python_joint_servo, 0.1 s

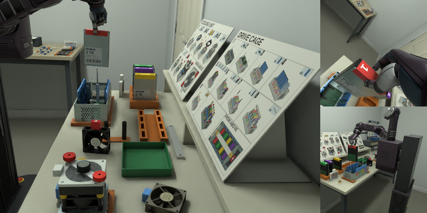R joints 116 41 -94 113 125 -58 -21, 393 -7 322, 3 1 -100, -1 100 1, 11, tips 13 22 104, 13 54 105, 6 37 53, -9 35 47, -18 36 42. Torso joints 649. Base. Camera 523 -1162 458, 12 92 -37, 99 -11 6
arm.servo_j([2.027, 0.719, -1.642, 1.981, 2.175, -1.015, -0.370])
arm.gripper.move(0.011)
arm.move_thumb(0.013, 0.022, 0.104)
arm.move_index(0.013, 0.054, 0.105)
arm.move_middle(0.006, 0.037, 0.053)
arm.move_ring(-0.009, 0.035, 0.047)
arm.move_little(-0.018, 0.036, 0.042)
torso.move(0.649)
base.move(0.000, 0.000, 0.000)

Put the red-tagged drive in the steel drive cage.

arm.servo_j([2.022, 0.721, -1.644, 1.985, 2.169, -1.011, -0.370])
arm.gripper.move(0.000)
arm.move_thumb(0.017, 0.058, 0.086)
arm.move_index(0.020, 0.020, 0.085)
arm.move_ring(-0.009, 0.036, 0.047)
